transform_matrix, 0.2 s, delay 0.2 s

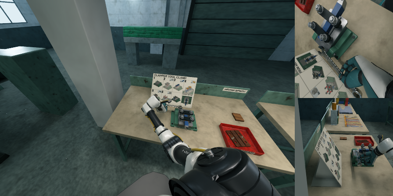R 504 -511 964, 54 -77 -33, -51 1 -86, 0, tips 21 43 122, 23 60 125, 4 53 121, -10 40 66, -21 39 60. Base. Camera 64 -50 1568, 65 -41 -65, -53 -85 0
matrix: -0.670 -0.507 0.542 0.504 -0.633 0.010 -0.774 -0.511 0.387 -0.862 -0.328 0.964; gripper: 0.000; thumb: 0.021 0.043 0.122; index: 0.023 0.060 0.125; middle: 0.004 0.053 0.121; ring: -0.010 0.040 0.066; little: -0.021 0.039 0.060
base: 0.000 0.000 0.000

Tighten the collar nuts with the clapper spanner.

matrix: -0.673 -0.471 0.571 0.494 -0.645 -0.004 -0.764 -0.506 0.362 -0.882 -0.301 1.009; thumb: 0.021 0.067 0.109; index: 0.021 0.046 0.119; middle: 0.005 0.047 0.117; ring: -0.010 0.040 0.067
